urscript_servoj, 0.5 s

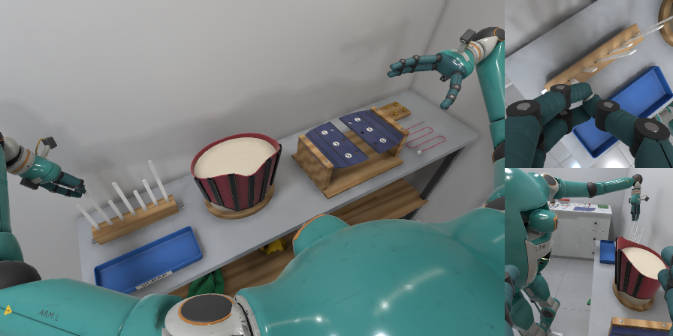R joints 46 61 12 72 143 -115 25, 400 -346 413, -22 96 -16, 97 24 10, 126, tips 0 -75 146, 12 74 147, -12 74 147. L joints 58 74 -22 61 -89 99 -119, 519 505 237, 13 -30 -95, -46 -86 21, 0, tips 0 3 144, 12 -6 146, -12 -4 145. Torso joints 470. Base. Camera -42 191 804, 64 -17 -75, -31 -95 -4
servoj([0.7981, 1.0669, 0.2096, 1.2595, 2.5009, -2.0091, 0.4423]) # right
rq_move(0) # right
set_thumb([0.000, -0.075, 0.146]) # right
set_index([0.012, 0.074, 0.147]) # right
set_middle([-0.012, 0.074, 0.147]) # right
servoj([1.0146, 1.3001, -0.3814, 1.0634, -1.5484, 1.7315, -2.0687]) # left
rq_move(255) # left
set_thumb([0.000, 0.003, 0.144]) # left
set_index([0.012, -0.006, 0.146]) # left
set_middle([-0.012, -0.004, 0.145]) # left
set_torso([0.470])
set_base([0.000, 0.000, 0.0000])

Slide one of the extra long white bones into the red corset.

servoj([1.1345, 1.3173, -0.4021, 1.0185, -1.5528, 1.8216, -2.0590]) # left
set_thumb([0.000, -0.006, 0.140]) # left
set_index([0.012, 0.003, 0.142]) # left
set_middle([-0.012, 0.003, 0.143]) # left
set_base([0.000, 0.000, 0.0002])
